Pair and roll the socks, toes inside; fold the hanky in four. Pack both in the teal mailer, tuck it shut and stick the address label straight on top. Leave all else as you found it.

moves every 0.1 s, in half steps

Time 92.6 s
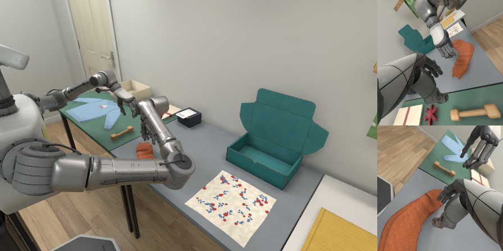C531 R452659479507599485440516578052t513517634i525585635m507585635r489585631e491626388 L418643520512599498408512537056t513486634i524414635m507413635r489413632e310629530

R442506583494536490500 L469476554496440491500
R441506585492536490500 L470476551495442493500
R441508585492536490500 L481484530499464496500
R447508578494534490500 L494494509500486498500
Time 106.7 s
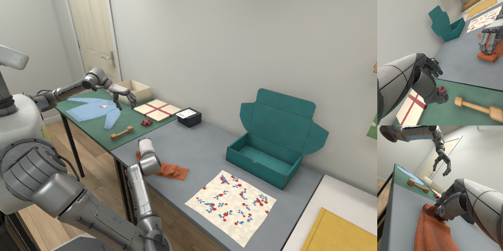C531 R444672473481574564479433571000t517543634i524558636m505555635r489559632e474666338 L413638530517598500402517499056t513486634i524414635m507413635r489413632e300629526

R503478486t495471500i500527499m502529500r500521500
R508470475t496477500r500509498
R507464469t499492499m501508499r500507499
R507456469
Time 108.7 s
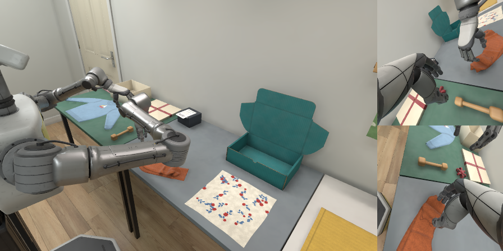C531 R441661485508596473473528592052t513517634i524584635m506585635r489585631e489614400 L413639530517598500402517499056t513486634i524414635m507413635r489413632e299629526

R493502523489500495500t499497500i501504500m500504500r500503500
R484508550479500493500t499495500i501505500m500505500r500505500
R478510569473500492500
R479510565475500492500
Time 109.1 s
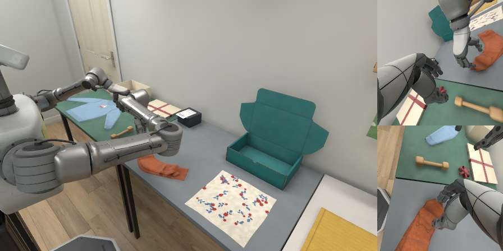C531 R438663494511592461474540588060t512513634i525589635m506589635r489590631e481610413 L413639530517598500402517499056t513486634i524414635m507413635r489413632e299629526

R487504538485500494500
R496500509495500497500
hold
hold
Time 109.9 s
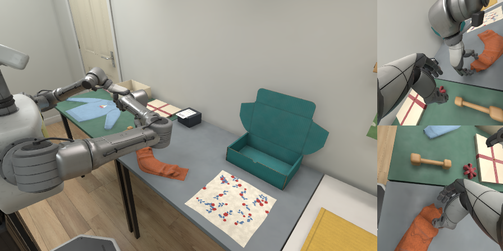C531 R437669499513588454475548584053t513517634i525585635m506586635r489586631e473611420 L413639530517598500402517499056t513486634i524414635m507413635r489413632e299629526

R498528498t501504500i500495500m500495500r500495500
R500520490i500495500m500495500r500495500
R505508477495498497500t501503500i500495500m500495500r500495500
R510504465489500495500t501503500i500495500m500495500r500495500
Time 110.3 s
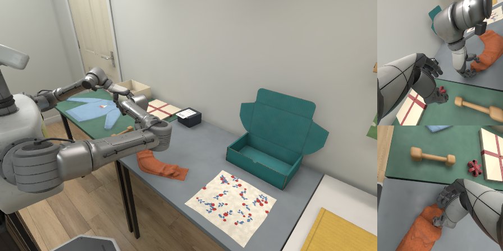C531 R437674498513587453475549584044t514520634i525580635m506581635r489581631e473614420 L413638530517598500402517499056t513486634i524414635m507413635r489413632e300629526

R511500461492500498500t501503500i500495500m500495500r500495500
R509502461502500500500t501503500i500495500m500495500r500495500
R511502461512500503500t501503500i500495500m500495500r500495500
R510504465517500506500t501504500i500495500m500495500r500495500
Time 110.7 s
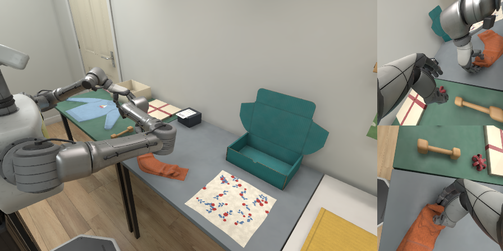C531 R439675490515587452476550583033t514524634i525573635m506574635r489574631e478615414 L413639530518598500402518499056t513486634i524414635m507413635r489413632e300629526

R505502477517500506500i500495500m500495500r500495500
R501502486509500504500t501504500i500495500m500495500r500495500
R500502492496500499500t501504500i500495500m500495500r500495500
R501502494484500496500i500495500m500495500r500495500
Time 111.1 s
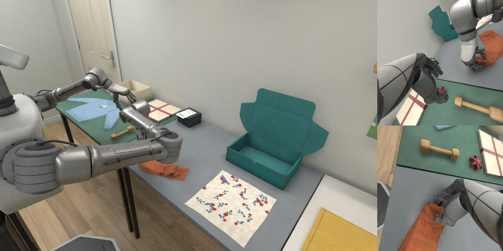C531 R440676487512590458474544586023t515528634i525567636m506568635r489568631e482618408 L413638530517598500402517499056t513486634i524414635m507413635r489413632e299629526

R501502496473500492500t501504500i500495500m500495500r500495500
R500502498465500490500t501504501i500494500m500495500r500495500e458468556
R500502498460500487500i500495500m500495500r500495500
R498506498456500486500t501504500i500494500m500495500r500495500
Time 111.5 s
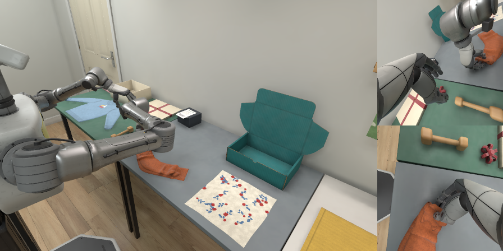C531 R441676486518577439478564574012t516532635i525561636m506560635r489562631e475612418 L413638530517598500402517499056t513486634i524414635m507413635r489413632e300629526

R499504496469500491500t501506500i499494500m500496501r500495500
R500500492494500499500t501507500i499494500m500497501r500495500
R506486483533500508500t501506500i500493499m500497501r500495500
R511470472566500517500t501508499m500495500r500494500
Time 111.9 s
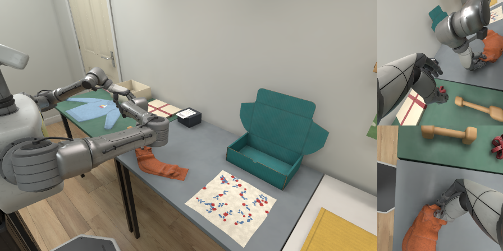C531 R441676485519574435479568571004t516536635i525556636m506555636r489556632e473611420 L413639531518598500402518499056t513486634i524414635m507413635r489413632e300629526

R513462460582500525500t502509499
R511462453584500528500t501511497i498496498m500497498
R512470449580500527500t503523493i496489496m500493496
R512476447577500524500t504535486i494483493m499489494
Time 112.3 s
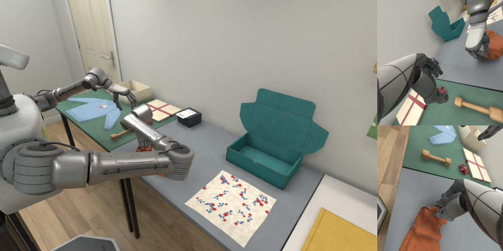C531 R442670480507598480472521594002t516536636i525553635m507555637r489552632e493623386 L413638530518598500402518500056t513486634i524414635m507413635r489413632e299629526

R513484445571500522500t505539483i494480491m499487493
R513488443565500521500t505538483
R513496445559500520500t505538483i492482492
R514502448552500516500t505538483
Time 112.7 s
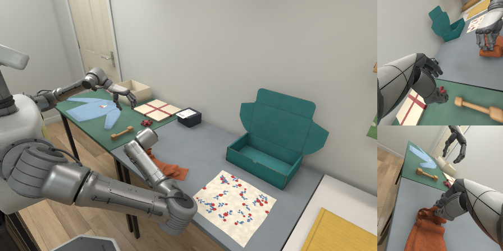C531 R445667470490594532473466590000t516538635i526552635m510556637r489552632e492644352 L413638530518598500402518499056t513486634i524414635m507413635r489413632e299629526

R514508450544500512500t505538483
R513510454537500510500t505538483m496486493
R511514460529500509500t505537483
R510516465521500507500t505537483
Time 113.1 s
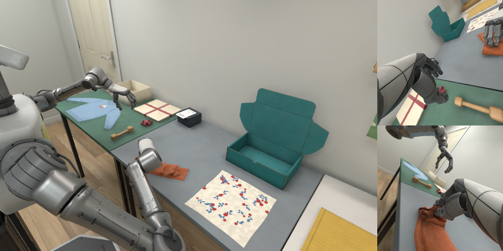C531 R447669462484582555477442578000t517539635i527553636m510557638r489552632e483654331 L413638530518598500402518499056t513486634i524414635m507413635r489413632e299629526

R509520471t505537483
R505520477t505537483
Rt505537483
R501504494t505537483
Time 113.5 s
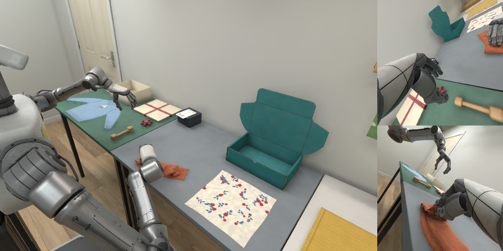C531 R449672458482579559478438576000t517539635i527553636m510557638r489552632e480655324 L413638530517598500402517499056t513486634i524414635m507413635r489413632e299629526

Rt505537483
Rt505537483
R498498498t505536483i493481491
R498494502t502524490i496492496m497494495r500508501
R497488505t499498498i500512501m497513499r500521501
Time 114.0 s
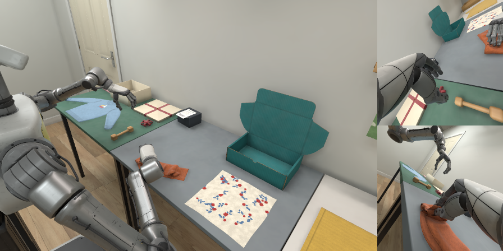C531 R448672458482579559478438576001t517540635i526556636m509558637r489555632e480655324 L413638530517598500402517499056t513486634i524414635m507413635r489413632e300629526

R498486498t497479499i501526500m499524498r500531500
R503484486t496474499i499527499m499525498
R505480477t496477500m498517499
R507474471t499491499i498510499r500505499
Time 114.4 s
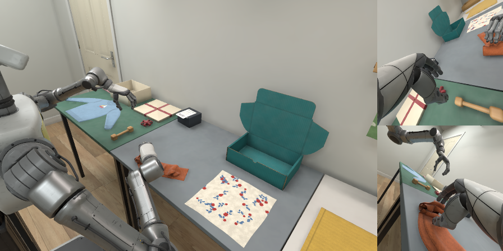C531 R449668456482579559478439576051t513516634i525583635m507584635r489583632e481653323 L413638530517598500402517499056t513486634i524414635m507413635r489413632e299629526

R507460471t500499500i499503500m499502500
R507448477496500499500
R501452496475500492500r500501500
R494466515452500485500
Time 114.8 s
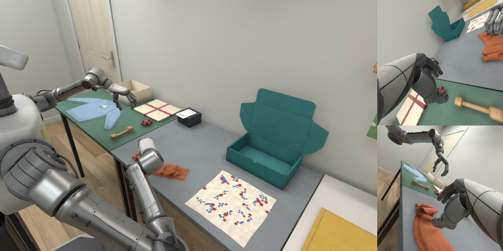C531 R450660453485586550476448582052t513517634i525585635m507585635r489585631e487644322 L413638530517598500402517499056t513486634i524414635m507413635r489413632e299629526

R489476528439498482500
R488480534435498481500
R485486546435500481500
R480494559437500479500
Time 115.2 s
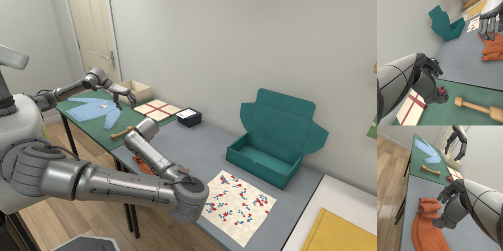C531 R448658460497600506472493596052t513517634i525585635m507585635r489585631e501621352 L413638530517599500401517499056t513486634i524414635m507413635r489413632e300629526

R473504580439500480500
R472512588442500483500
R480508559464500488500
R491500521
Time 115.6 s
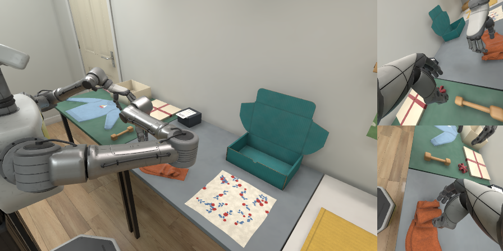C531 R444660473507596473473528592052t513517634i525585635m507585635r489585631e497606388 L413639531517598500402517499056t513486634i524414635m507413635r489413632e300629526

hold
R502496492502500500500
hold
hold
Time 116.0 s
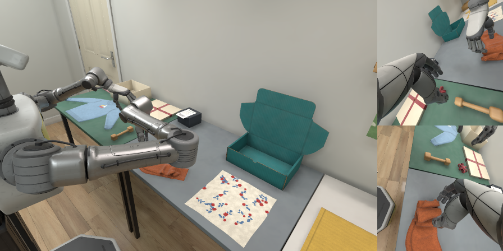C531 R444660472508596473473528592052t513517634i525585635m507585635r489585631e496605389 L413638530517598500402517499056t513486634i524414635m507413635r489413632e299629526

hold
hold
R481508502502470500500t500498500i500502500m500502500r500502500
R463516508502440500500
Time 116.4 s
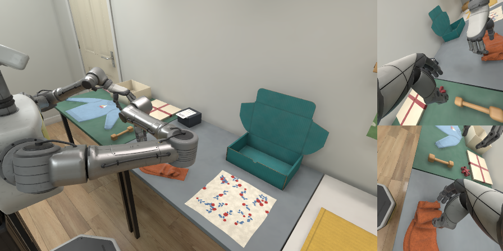C531 R443661473510596474466528590052t513517634i525585635m507585635r489586631e496606389 L413638530517598500402517499056t513486634i524414635m507413635r489413632e299629526

R454520512500426500500
R459518509500432500500
R472512504500458500500
R490502500502484500500
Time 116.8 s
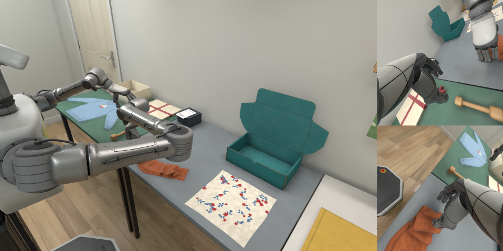C531 R435665476520596481431528566055t513515634i525587635m507587635r489587631e492606397 L413639531517598500402517499056t513486634i524414635m507413635r489413632e299629526

hold
R501498496
hold
hold
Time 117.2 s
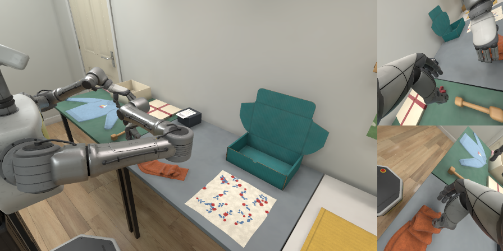C531 R436665476520596482430527566055t513515634i525587635m507587635r489587631e492606396 L413638530517598500402517499056t513486634i524414635m507413635r489413632e299629526

R500516498498500498500t501504500i500497500m500497500r500497500
R500536498497500497500t501505500i500495500m500495500r500495500
R498544498495500497500t501505500i500495500m500495500
R497538497497500495500t501504500i500495500m500495500r500495500
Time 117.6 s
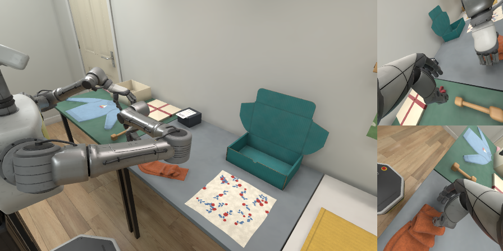C531 R436672476522595479431531565046t514520634i525582636m507582635r489583631e491609398 L413639530517598500402517499056t513486634i524414635m507413635r489413632e299629526

R499530496499500496500t501504500i500495500m500495500r500495500
R503522495i500495500m500495500r500495500
R504512493497500497500t500503500i500495500m500495500r500495500
R505502495493500494500t500503500i500495500m500495500r500495500
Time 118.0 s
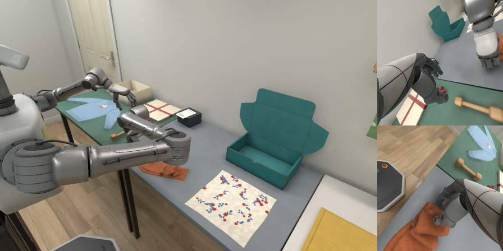C531 R436676475525594477432534565036t514523634i525576635m506576635r489576631e490612398 L413638530517598500402517499056t513486634i524414635m507413635r489413632e299629526

R503498495492500492500t501503500i500495500m500495500r500495500
R503500495490500490500t501504500i500495500m500495500r500495500
R501500494489500487500i500495500m500495500r500495500
R501500494487500485500t501504500i500495500m500495500r500495500
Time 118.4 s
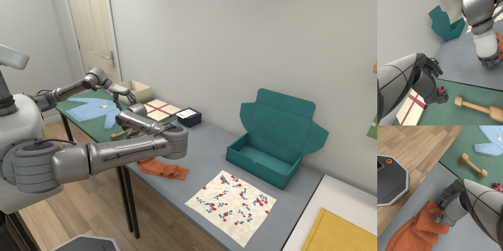C531 R437676474531591471434542562027t515527634i525570635m506570635r489571631e488609402 L413639530517598500402517499056t513486634i524414635m507413635r489413632e299629526

R501500496486500482500t501504500i500495500m500495500r500495500
R503500497482500479500i500494500m500495500r500495500
R501502496477500474500t501504500i500494500m500495500r500495500
R501504496474500471500t501504500i500494500m500495500r500495500
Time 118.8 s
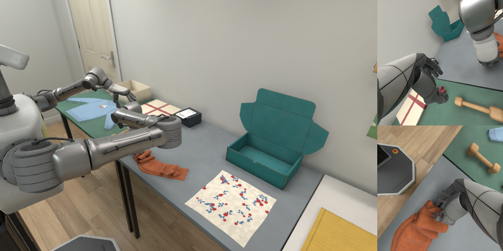C531 R438676473545578458443562554015t515532634i525563636m506562635r489564631e483604411 L413638530517598500402517499056t513486634i524414635m507413635r489413632e300629526

R499504496475500474500i500494500m500495500r500495500
R501504496482500479500t501504501i500494500m500496501r500495500
R503504495490500490500t501504501i500494500m500497501r500495500
R506502493500498500500t501505500i500494499m500497501r500495500
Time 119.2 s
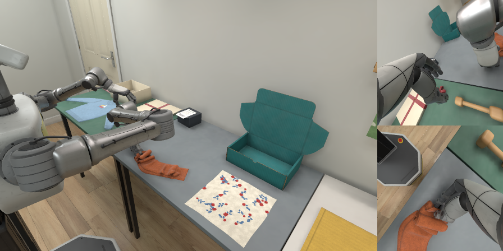C531 R439676473554568449451574547005t516535635i525557636m506556635r489559631e476602419 L413639530517598500402517499056t513486634i524414635m507413635r489413632e300629526

R511484486525496526500t501507500i500494499m500496501r500495500
R518466477550496552500t501507499m500496500r500495500
R528456469560496567500t501507500r500495500e612540327
R533458464560496569500t501510497i499495498r500497500
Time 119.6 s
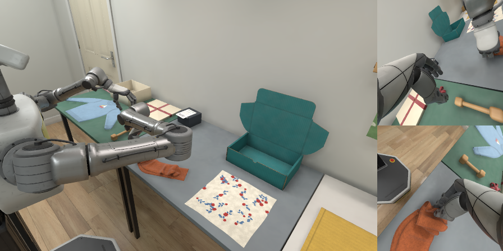C531 R441672470531591473432541561001t516537636i525553636m506554637r489553632e492606397 L413638530518598500402518500056t513486634i524414635m507413635r489413632e300629526

R535464463557496566500t503523492i497489495m499492496
R538472461555496564500t504535485i495482492m499488494
R540480460550496561500t505538483i494481491m499487493
R542488460547496556500t505538483
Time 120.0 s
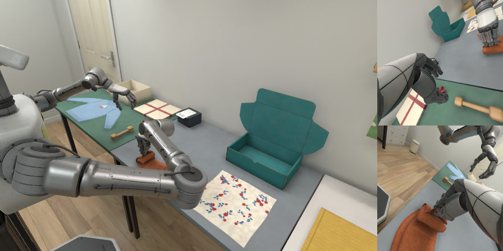C531 R447667464488599511424484563000t516538635i524552635m506551636r489551632e501620362 L413638530518598500402518499056t513486634i524414635m507413635r489413632e299629526

R540496462540496550500t505537483
R540502462535496545500t505537483
R537508465530496540500t505537483
R532512466525496533500t505537483
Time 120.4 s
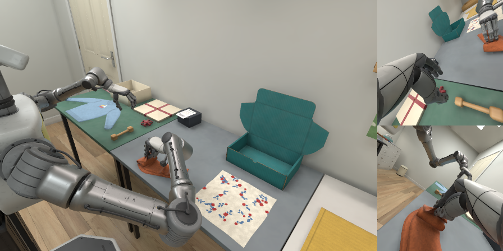C531 R454667457455582535435443550000t517539635i525553635m507551636r489551632e495636343 L413638530518598500402518499056t513486634i524414635m507413635r489413632e299629526

R528516469517496524500t505537483
R524518475512494517500t505537483
R519520480506494510500t505537483
R516522485t505536483
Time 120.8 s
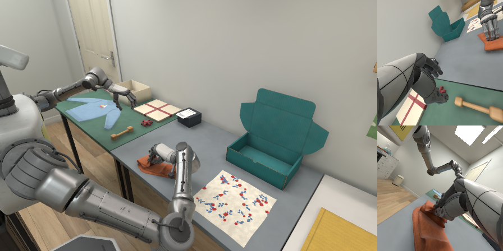C531 R458670452446574539440433543000t517539635i525553635m507552636r489551632e490646339 L413638530517598500402517499056t513486634i524414635m507413635r489413632e299629526

R508514492500498500500t505536483
R503504495500498500500t505536483
Rt505536483
Rt505536483
Rt505536483
R498498500t505536484i494481491m499490494
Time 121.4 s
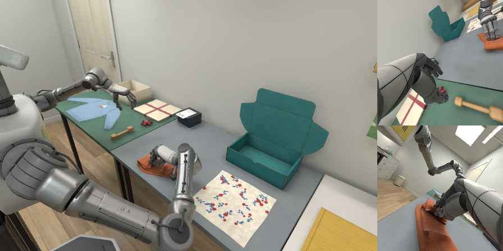C531 R459672452445574539439433543000t517539635i525553635m507552636r489551632e490646339 L413638530517598500402517499056t513486634i524414635m507413635r489413632e299629526

R496492501t502523491i498494498m500501498r500509501
R494486501t498495498i501516502m500517500r499524502
R501480496t496478499i500531501m499529500r500533500e508486500
R508478492t495471499i499529499m499531500r500526499
